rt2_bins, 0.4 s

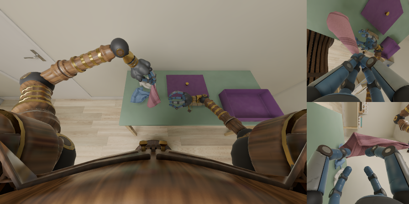R 538 -157 987, 0 100 -8, 71 6 71, 60, tips 0 -40 179, 40 0 179, 0 40 179, -40 0 179. L 539 10 1243, 0 -50 -86, 99 -14 9, 0, tips 0 10 183, 8 -1 183, -4 -6 182, -12 5 181. Base. Head 0 62. Camera 101 -1 1787, 47 0 -89, 0 -100 0

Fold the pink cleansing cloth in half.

0 128 128 128 128 128 128 177 128 128 128 128 128 128 128 128 128 128 128 128 128 128 128 128 128 128 255 128 128 128 128 128 128 128 128 128 128 128 128 128 128 128 128 128
